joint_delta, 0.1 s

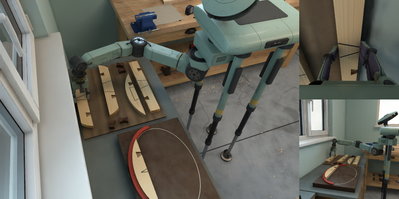R joints 46 96 -84 69 -90 90 -69, 878 -120 44, 14 1 -99, 99 4 14, 58. Torso joints 563. Base. Camera 777 874 1097, -20 -62 -76, -96 29 1

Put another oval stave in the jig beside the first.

R493531519486520529497489 B500500500
